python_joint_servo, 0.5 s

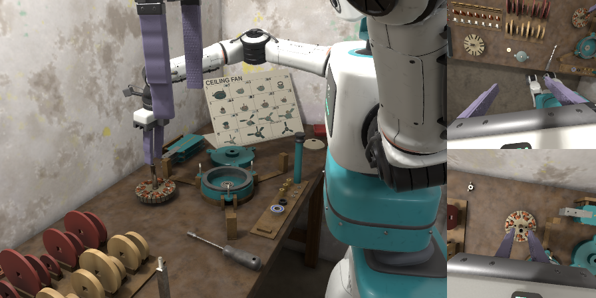R joints 100 26 -114 61 -79 72 -131, 634 -236 146, 15 -5 -99, -28 -96 1, 36. L joints -18 140 53 91 -40 107 -139, 362 251 492, 0 0 -100, 0 -100 0, 128. Torso joints 373. Base. Camera 204 715 626, 19 -89 -41, -98 -20 -3
right.servo_j([1.743, 0.448, -1.985, 1.056, -1.386, 1.260, -2.284])
right.gripper.move(0.036)
left.servo_j([-0.321, 2.451, 0.933, 1.582, -0.696, 1.864, -2.429])
left.gripper.move(0.128)
torso.move(0.373)
base.move(0.000, 0.000, 0.000)

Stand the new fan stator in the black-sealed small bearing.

right.servo_j([1.632, 0.409, -1.992, 0.976, -1.416, 1.177, -2.304])
